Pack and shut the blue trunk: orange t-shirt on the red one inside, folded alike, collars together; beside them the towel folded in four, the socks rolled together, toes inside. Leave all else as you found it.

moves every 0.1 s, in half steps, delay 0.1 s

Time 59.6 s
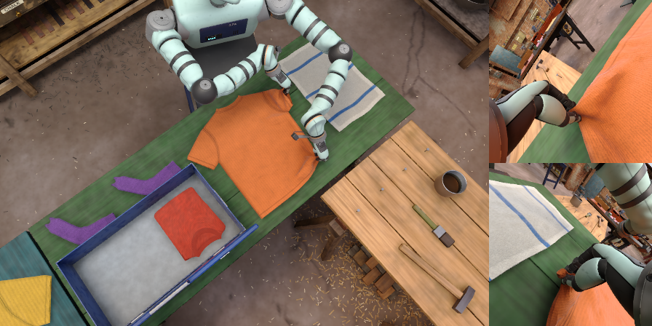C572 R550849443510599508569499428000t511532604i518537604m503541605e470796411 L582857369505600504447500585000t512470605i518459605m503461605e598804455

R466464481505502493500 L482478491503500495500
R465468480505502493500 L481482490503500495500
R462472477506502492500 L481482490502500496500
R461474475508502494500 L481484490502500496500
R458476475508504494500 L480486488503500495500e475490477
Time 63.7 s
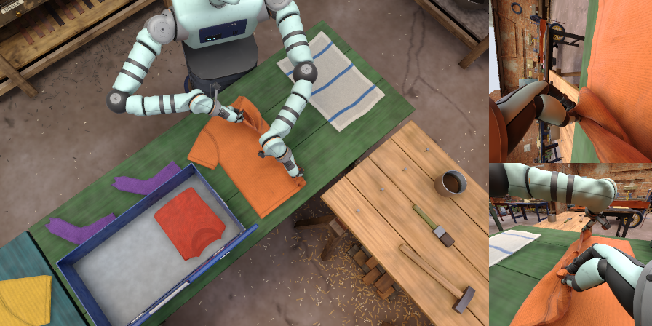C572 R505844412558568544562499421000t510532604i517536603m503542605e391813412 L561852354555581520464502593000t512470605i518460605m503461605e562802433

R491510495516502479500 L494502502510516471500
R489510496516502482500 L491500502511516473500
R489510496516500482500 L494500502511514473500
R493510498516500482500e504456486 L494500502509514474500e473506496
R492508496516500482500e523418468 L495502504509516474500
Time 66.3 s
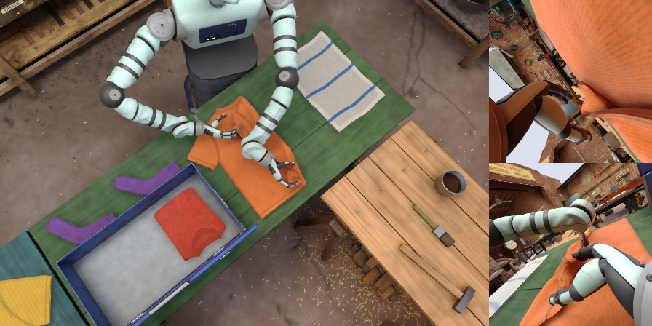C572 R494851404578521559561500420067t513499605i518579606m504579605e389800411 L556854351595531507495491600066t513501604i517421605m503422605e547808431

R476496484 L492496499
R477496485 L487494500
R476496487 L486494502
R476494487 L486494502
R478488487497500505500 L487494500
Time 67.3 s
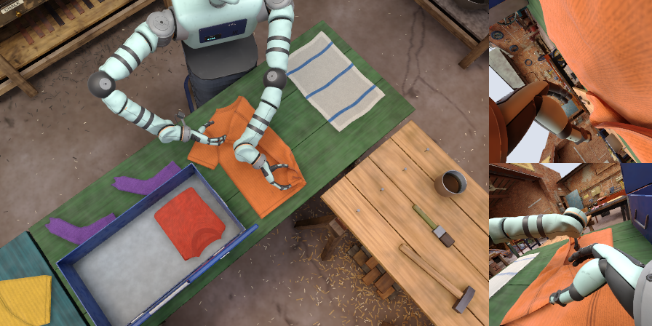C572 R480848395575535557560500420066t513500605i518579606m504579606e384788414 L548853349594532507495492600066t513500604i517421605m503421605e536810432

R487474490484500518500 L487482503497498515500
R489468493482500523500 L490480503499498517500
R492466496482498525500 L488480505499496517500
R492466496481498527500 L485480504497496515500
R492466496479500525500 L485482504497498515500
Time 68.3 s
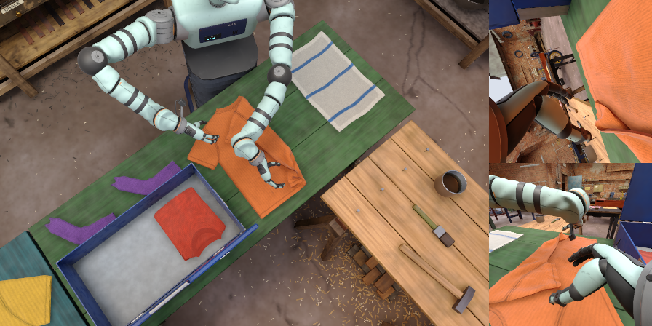C572 R474837391557571542560500420066t513500605i518579605m504579606e385763421 L540844348578562511491494599066t513500604i517421605m503421605e539801430

L498472504496494527500
L498470504496494527500
L498470504495494525500
L498474504495494525500
L501484504
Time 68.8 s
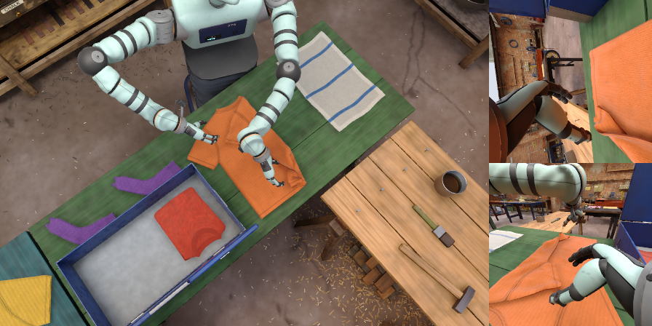C572 R474837391557571543560500420066t513500605i518579605m504579606e385763421 L539838347560579512486495599066t513500604i517421605m503421605e547795430

L501492504
hold
R501496502
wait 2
R503496503 L502498506
L504498507
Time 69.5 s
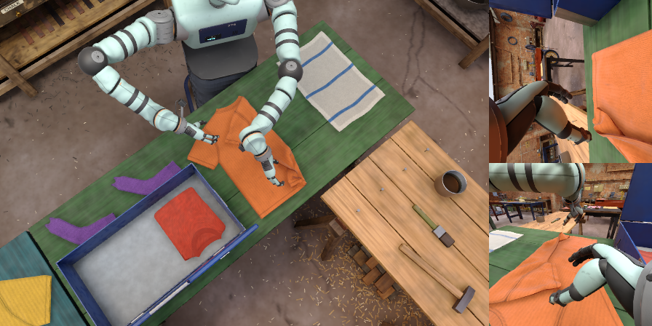C572 R474837391557571543560500420066t513500605i518579605m504579606e385763421 L539836347556582512486495599066t513500604i517421605m503421605e548794430

hold
hold
hold
R505496506497494503500t500505500i500496500m500495500 L512498511500502506500t500494500i500506500m500505500
R511496509493488504500 L523498518501506507500
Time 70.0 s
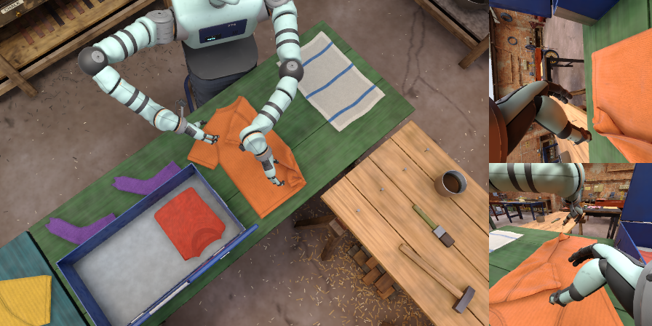C572 R475837391556571543561500421066t513500605i518579605m504579606e385763421 L539837348556582512486495599066t513500604i517421605m503421605e549794430

R515496511490484503500i500496500 L528498521501506507500t500494500i500506500m500505500
R515494511488484502500t500504500i500497500m500499500 L529498522499506508500t500494500i500506500m500505500
R513494513488482502500t500515499i500491500m500495499 L529498522499506508500t500495500m500505500
R513496513488480502500t500503500i500498500m500499500 L531498524502506509500m500501500
R516496513488480502500t500497500i500501500 L533500524501508510500t501484498i500510499m500505499
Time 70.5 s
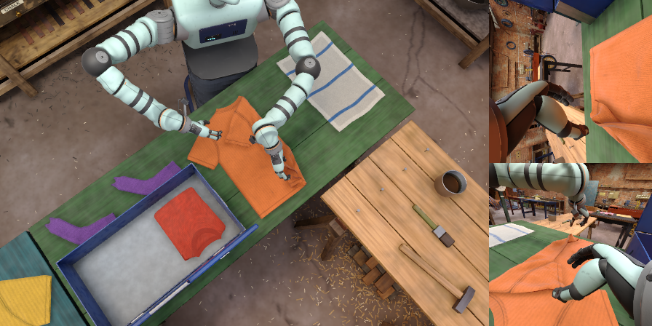C572 R478837393547577544573494432047t513511604i518570606m504572605e389761419 L546837353550586509492494600049t513492604i517431605m503429605e564794433

R517496514487480503500 L535500526501508510500t500496500i500502500m500501500
R518496516485478504500 L537500526501508510500t500501500i500499500m500502500
R518496516485478504500 L537498526502508512500
R518496516485476504500 L539500528502508512500
R518496516484476503500 L540500529502510512500e548500533
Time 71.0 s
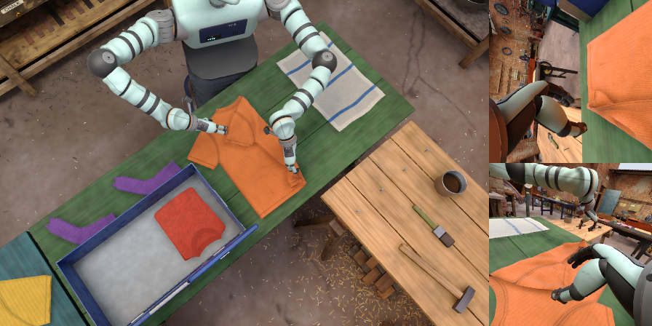C572 R482837397536584542586489450055t513505605i518573606m504573606e394759417 L556838359542590506501493600044t513488604i517432605m503431605e580795440

R518496516484476503500 L543500529500510513500
R518494519484474503500 L541498531500508513500t500501500
R518496519484474503500 L541500531500508513500
R518496516484474503500 L543500529502510512500
R518496516485474504500 L542500528502510512500
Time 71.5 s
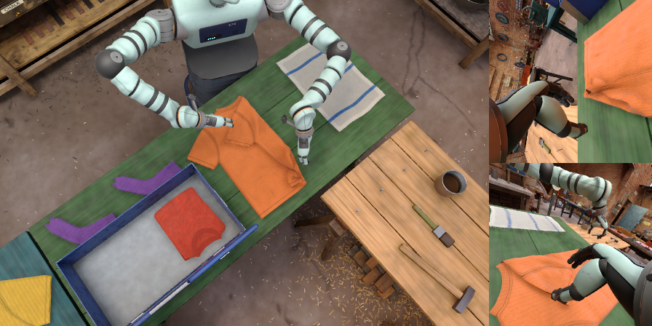C572 R487837401523590536596485474055t513505605i518573606m504573606e401757415 L567839367532595502511494599045t513490604i517432605m503432605e594795451

R517496517483474504500 L542500528500510513500
R518496519483474504500 L543500529500510513500
R518496519484476503500 L540500529502510512500
R517496517484476503500 L540500529502508512500
R515496518485476504500 L539500528499508511500
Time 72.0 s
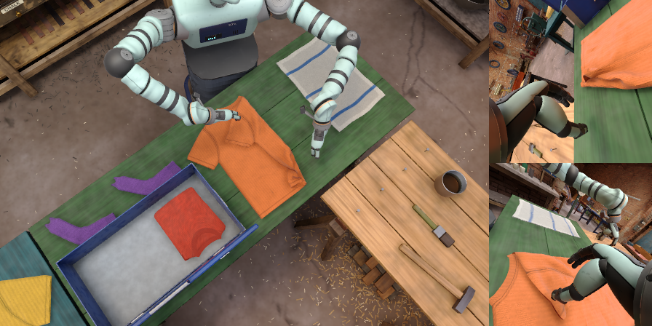C572 R492837405512596525599487501055t513505605i518573606m504573606e409753413 L578840374521598501522495597045t513490604i517432605m503432605e604796463

R515496518485476504500 L537500526499510511500
R516498516484476503500 L535500526502510512500
R514498514487478503500 L533498524502508512500
R513496515487478503500 L533500524501508510500
R513496515487480503500 L532500523499508508500
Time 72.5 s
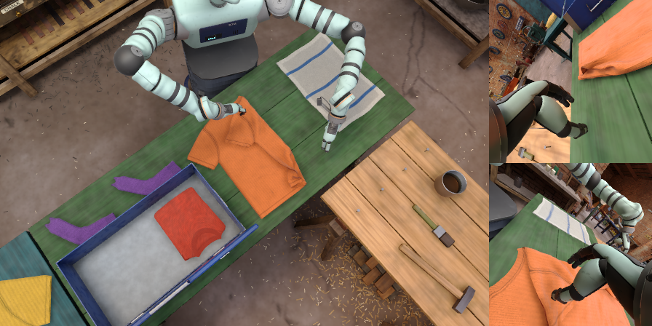C572 R496837408504599514597493524055t513505605i518573606m504573606e417750413 L588841381510599500530497595045t513490604i517432605m503432605e610797473

R512496514488482502500 L529500522501506507500
R510496512488482502500 L528498521502506509500
R509498511488482502500 L525498518502506509500
R507498512491484502500 L523498518501506507500
R506498510493488501500 L520498515500506506500
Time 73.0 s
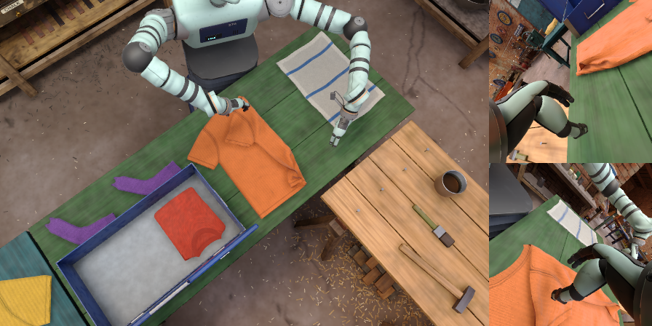C572 R499837411500600503591498542055t513505605i518573606m504573606e424747414 L597842386502600500537499593045t513490604i517432605m503432605e613798479

R504496507496494501500 L511498509
L501496504
hold
hold
hold
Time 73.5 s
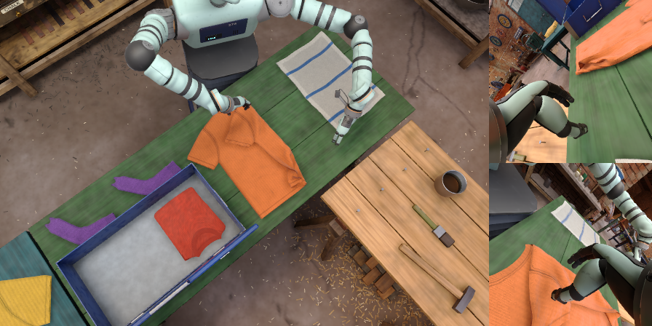C572 R500836412499600500589500546055t513505605i518573606m504573606e427746415 L599842387500600500539500592045t513490604i517432605m503432605e614798481

hold
R496498501 L496496501
L494496500
R496498501
hold
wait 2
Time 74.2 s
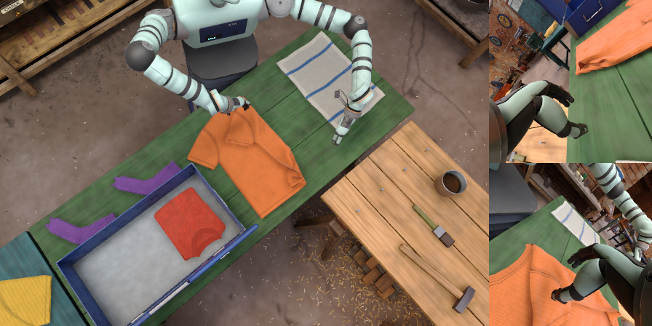C572 R500837412499600500589500546055t513505605i518573606m504573606e426746415 L599842387500600500539500592045t513490604i517432605m503432605e613798481

B502495500
B507484500
B512471500
B516460499
L488496495 B520452499
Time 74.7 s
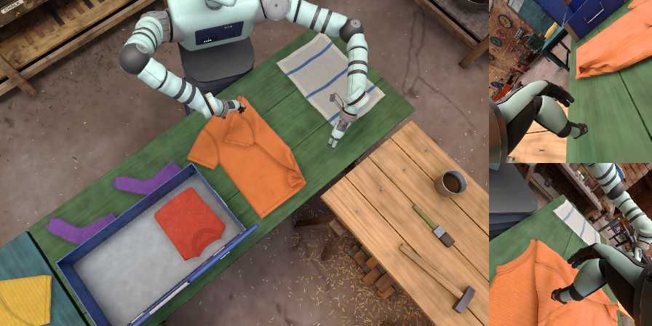C572 R493836406499600500589501546055t513505605i518573606m504573606e420747410 L592842382499600500539501592045t513490604i517432605m503432605e608798476

B522447500
B522446500
B521448499
B519454499
B515463500
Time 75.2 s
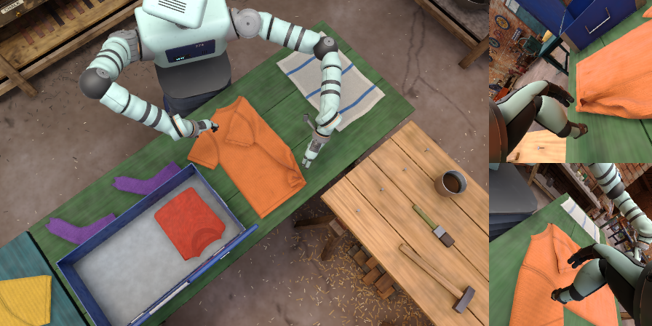C572 R467837387500600500589500545055t513505605i518573606m504573606e396746392 L565842362500600500539500592045t513490604i517432605m503432605e583798458

B511473500
B506486500
hold
hold
hold
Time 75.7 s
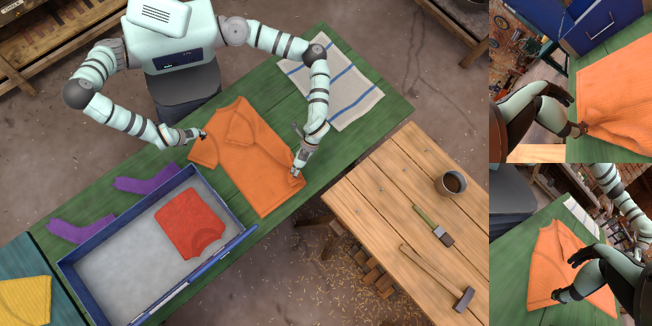C572 R459837381500600500589500545055t513505605i518573606m504573606e385746384 L557842356500600500539500592045t513490604i517432605m503432605e573798450

hold
hold
hold
hold
hold
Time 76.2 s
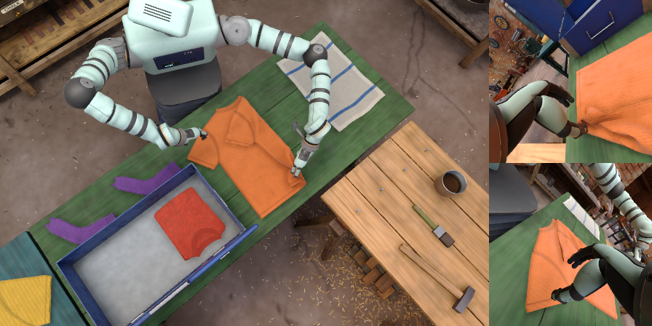C572 R459837380500600500589500545055t513505605i518573606m504573606e385746384 L557842355500600500539500592045t513490604i517432605m503432605e573798450

L498506501
L497514500500502500500
L496520501500504500500
L496524501500504500500
L498526501500504500500
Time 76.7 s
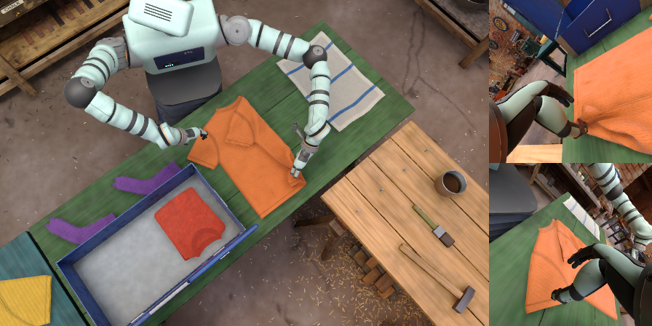C572 R459837381499600500589500545055t513505605i518573606m504573606e385746384 L557846355500600500541500591045t513490604i517432605m503432605e573800449

L498528501499504498500
L497528500499504498500
L497528500500506500500
L497526500
L497524500500504500500
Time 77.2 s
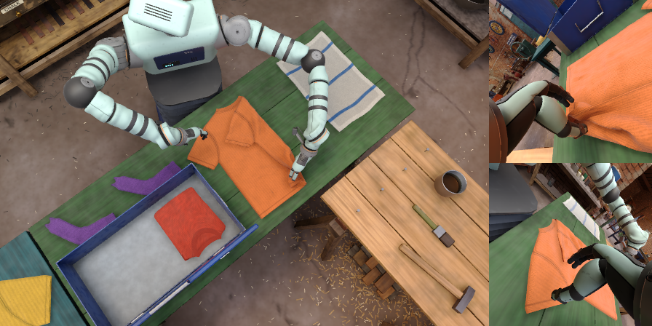C572 R459837381499600500589500545055t513505605i518573606m504573606e385746384 L557855355500600500545500589045t513490604i517432605m503432605e572805448

L498520501
L497516503499502498500
L497508503
hold
hold
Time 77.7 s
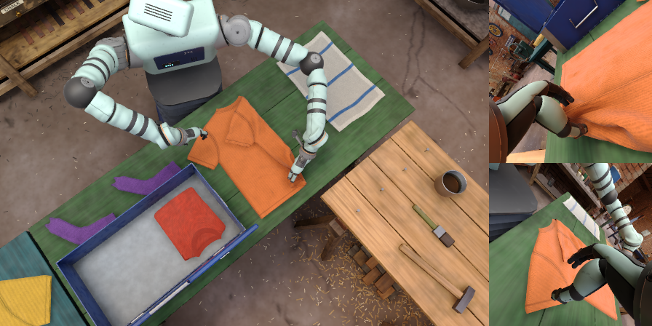C572 R459837381499600500589500545055t513505605i518573606m504573606e385746384 L557860355500600499546500589045t513490604i517432605m503432605e571808448

hold
hold
hold
L497494500
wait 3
Lt500495500i500505500m500505500
hold
Lt500495500i500505500
Lt500496500i500504500m500504500
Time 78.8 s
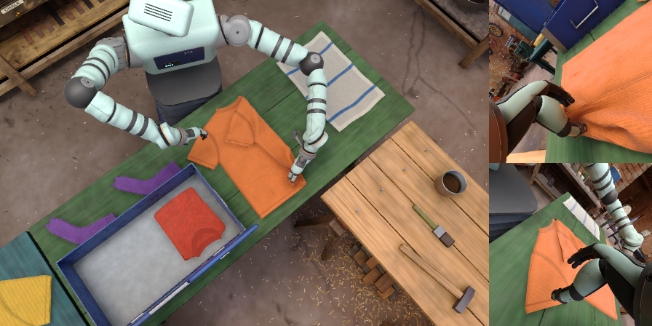C572 R459837381499600500589500545055t513505605i518573606m504573606e385746384 L557860355500600499546500589039t513487604i517435605m503435605e571808447

Lt500496500i500504500m500504500
Li500504500m500504500
Lt500496500i500504500m500504500
Lt500496500i500504500m500504500
Lt500496500i500504500m500504500
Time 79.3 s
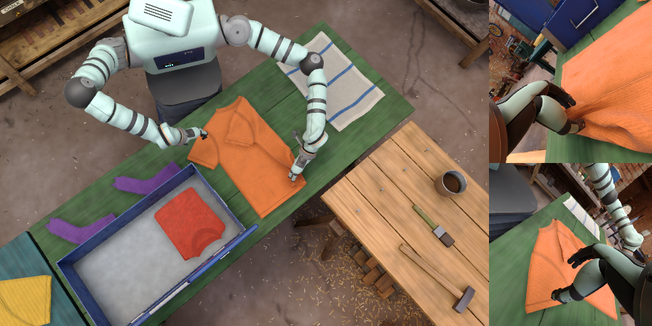C572 R459837381499600500589500545055t513505605i518573606m504573606e385746384 L557860355500600499546500589028t513482604i517441605m503440605e571808447

Lt500496500i500504500m500504500
Lt500496500i500504500m500504500
Lt500496500i500504500m500504500
Lt500496500i500504500m500504500
Lt500496500i500504500m500504500
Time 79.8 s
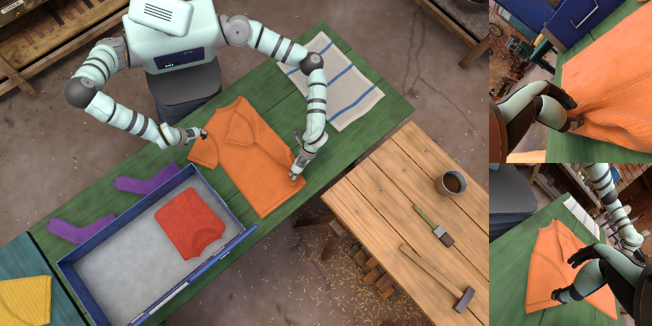C572 R459837381499600500589500545055t513505605i518573606m504573606e385746384 L557860355500600499546500589017t513476604i517447605m503446605e571808447

Lt500496500i500504500m500504500
Lt500496500i500504500m500504500
Lt499496500i500505500m500504500
Lt499496500i500505500m500505500
Lt500495500i500505500m500505500
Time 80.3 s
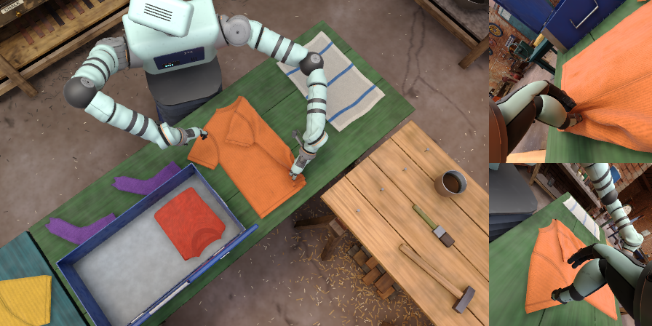C572 R459837381499600500589500545055t513505605i518573606m504573606e385746384 L557860355500600499546500589006t513471604i517452605m503452605e571808447

Lt500495500i500506500m500505500
Lt500494500i500506499m500506500
Lt500492499i500507498m500506499
Lt500494499i500504499m500503499
Lt502479492i499514494m501508495
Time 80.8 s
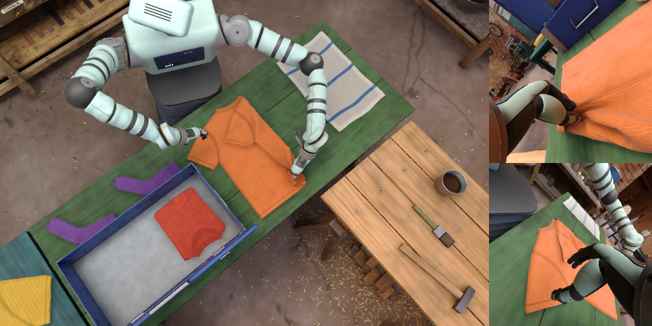C572 R459837381499600500589500545055t513505605i518573606m504573606e385746384 L557860355500600499546500589001t513470606i518457606m503456607e571808447

Lt504465483i497523489m502513493
Lt506458474i497529483m502516490
hold
Lm503514492
hold
hold
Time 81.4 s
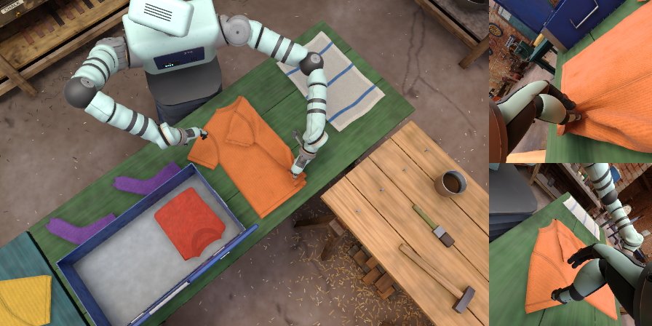C572 R459837381499600500589500545055t513505605i518573606m504573606e385746384 L557860355500600499546501589000t514468605i518458605m503459606e571808447

Lt505460475
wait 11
L501490502
L506484500
L508480501
L508478501
L508476501
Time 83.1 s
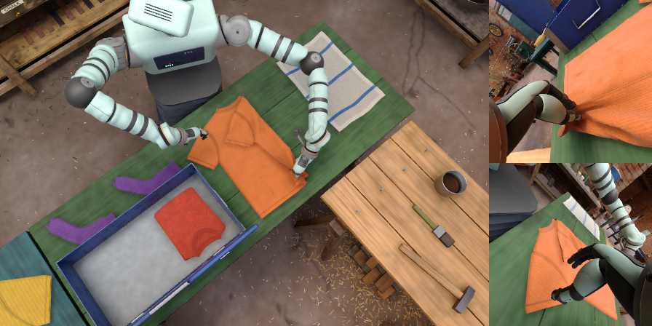C572 R459837381499600500589500545055t513505605i518573606m504573606e385746384 L559857355500600499546501589000t514468605i518458606m503459606e571807447

L510474502
L513472503
L513472503
L513472503
L512472505
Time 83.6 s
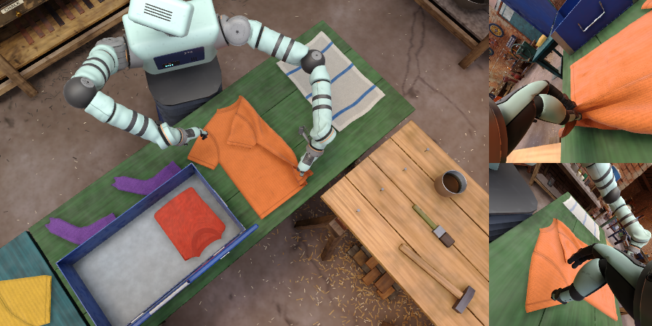C572 R459837381499600500589500545055t513505605i518573606m504573606e385746384 L563851355500600499546501589000t514468605i518458606m503460606e571805448

L512474505
L512476505
L512478505
L509478505
L509480505
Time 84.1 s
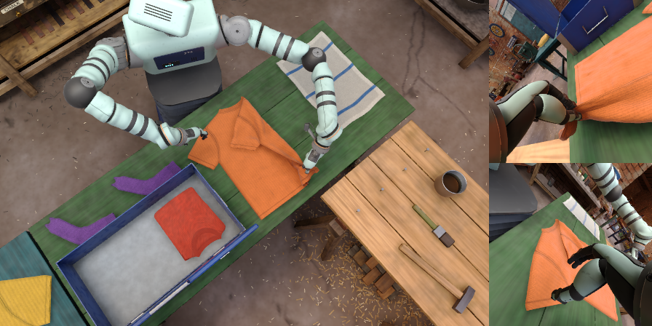C572 R459837381499600500589500545055t513505605i518573606m504573606e385746384 L567845356500600499546501589000t514468605i518458606m503460606e572802448

L508482504
L503488503
hold
L497496503
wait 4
L491496502503508497500
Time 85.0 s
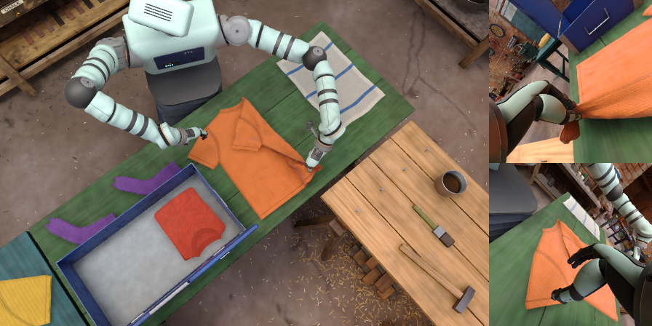C572 R459837381499600500589500545055t513505605i518573606m504573606e385746384 L569842356500600499546501589000t514468605i518458606m503460605e572801449

L485496504506514495500
L483498504508516494500
L481498503508518494500
L478498502508520494500
L478500502509522492500
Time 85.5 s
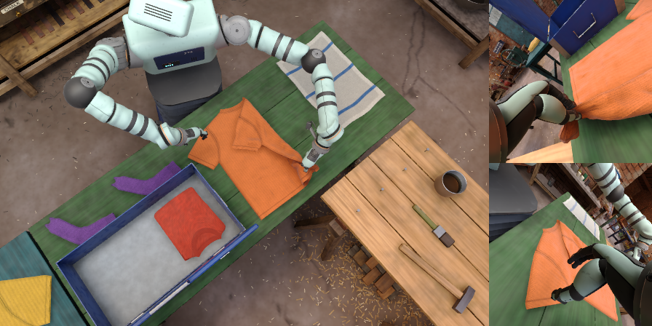C572 R459837381499600500589500545055t513505605i518573606m504573606e385746384 L566843357504600504557494582000t514468605i518458606m503460605e571801445

L477502504511524491500m502512492
L476500502511524491500
L476502499511524491500
L476504499511526491500
L476504499514524488500
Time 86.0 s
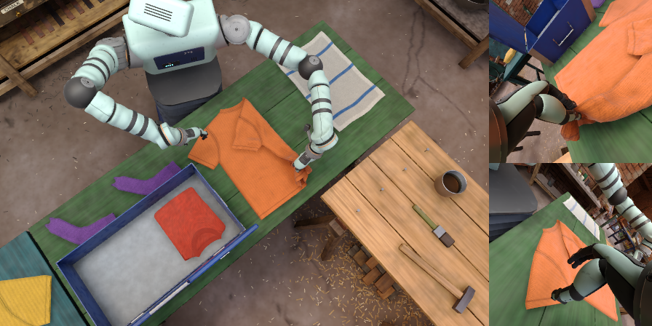C572 R459837381499600500589500545055t513505605i518573606m504573606e385746384 L560844357514598512573482566000t514467605i518458606m503460605e567801438

L476506496518520487500
L476508496518518487500
L476510496518518487500
L478512495517518489500
L479514497515516490500
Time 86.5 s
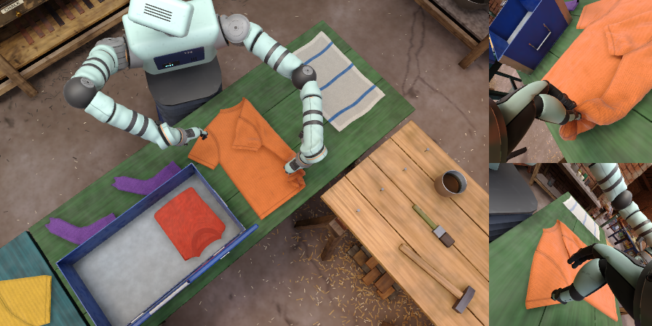C572 R459837381499600500589500545055t513505605i518573606m504573606e385746384 L555847356528593523581464546000t513467605i518458606m503460605e560800427

L482514497515516490500
L483512496514514491500
L483510496512512493500
L486510499510512494500
L492504499506506495500
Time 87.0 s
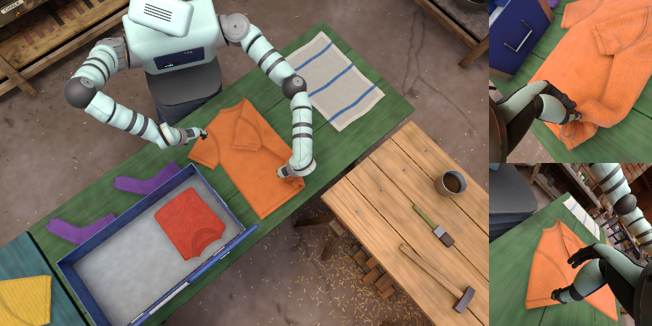C572 R459837381499600500589500545055t513505605i518573606m504573606e385746384 L551852354539587531583452528000t513467605i518458606m503460605e551801418

hold
hold
L498496504
hold
hold
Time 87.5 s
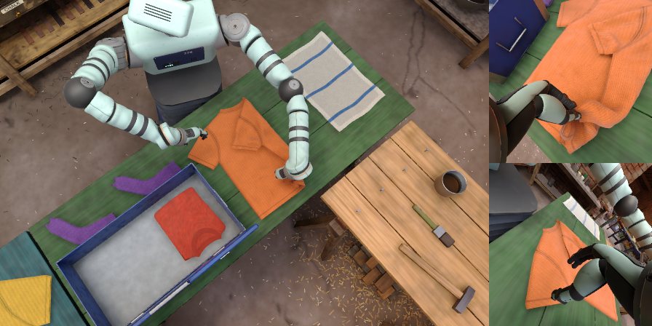C572 R459837381500600500589500545055t513505605i518573606m504573606e385746384 L550853354542585532583450524000t513467605i518458606m503460605e549801416

L502490506495500504500
L508482509492498506500
L513480513491494508500
L514478514491494511500
L516478513491494511500
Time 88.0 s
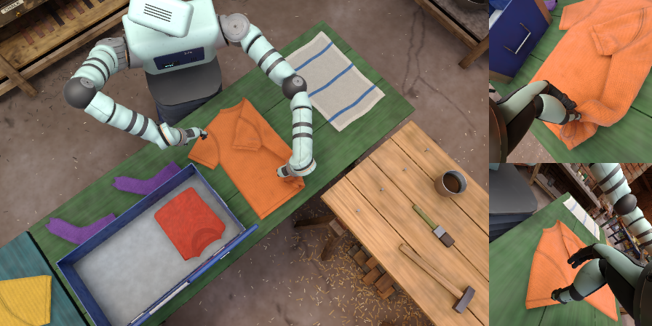C572 R459837381500600500589500545055t513505605i518573606m504573606e385746384 L552850355538588529584454529000t513467605i518458606m503460605e553801419

L516480513488494510500
L517482514486492512500
L520482515487492513500e523496528
L521484516487492513500
L523488518487492513500
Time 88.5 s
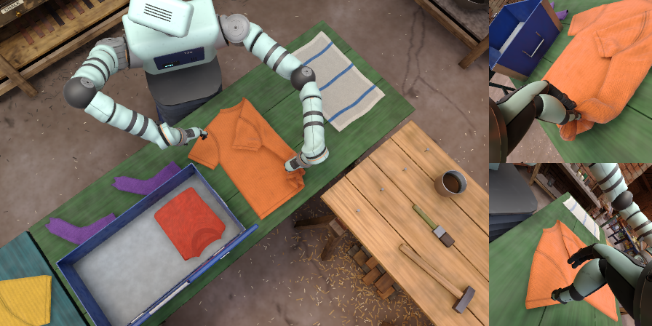C572 R459837381500600500589500545055t513505605i518573606m504573606e385746384 L556846358526594520586468539000t513467605i518458606m503460605e561800428

L524490519486492514500
L524492522485492513500
L524496522487490513500
L525500521489490515500
L525504521487490516500
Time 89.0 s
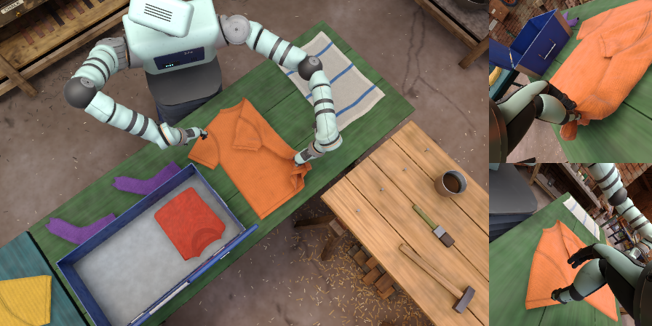C572 R459837381500600500589500545055t513505605i518573606m504573606e385746384 L563845362512599509586484549000t513467605i518458606m503460605e568801439

L526506522487488516500
L528510524489488515500
L526512522489490515500i495527484
L525514521489490515500
L524516522490490513500
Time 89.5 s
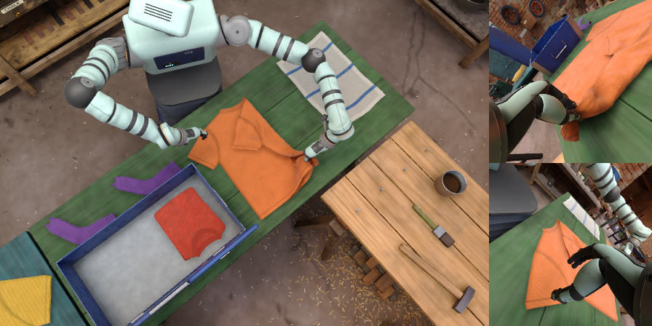C572 R459837381500600500589500545055t513505605i518573606m504573606e385746384 L571848368497600498581503558000t513467605i518458606m503460605e572805450

L522516520492492512500
L520518520492492512500
L515522518492494512500e497532513
L515526518491494511500e495542509
L514530517492494509500e492542506
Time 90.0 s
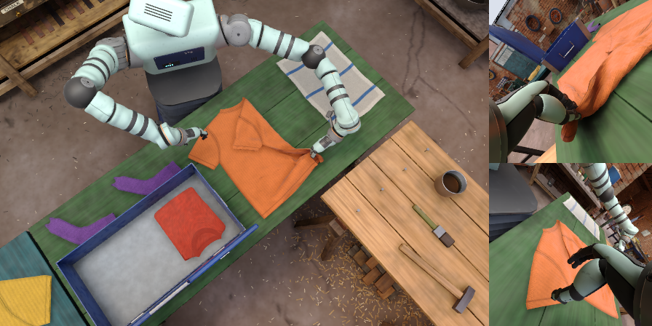C572 R459837381500600500589500545055t513505605i518573606m504573606e385746384 L577854372485598489575518564000t513467605i519458606m503460605e573810456

L512528514495496509500e487538500
L505514509497498505500
hold
L497496503
hold
hold
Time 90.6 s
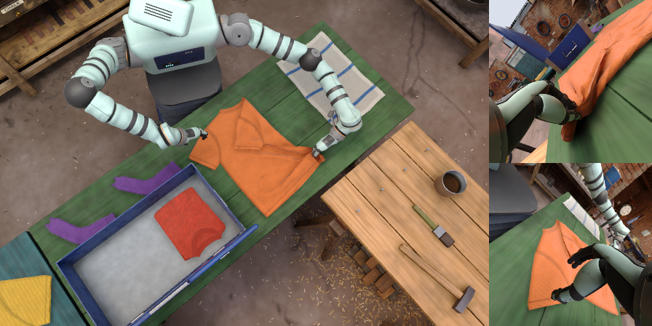C572 R459837381500600500589500545055t513505605i518573606m504573606e385746384 L580860375479597484572526565000t514467605i519458605m503460605e572818458

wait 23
L498496501t504463478i495525485m501510494
L500496500t501479490i498510495m500498499
L499498498t499508499i500487500m500481501e493514485
L499498498t498525500i499476501m500472502e491516486
L500498500t499529500i499473499m500475500
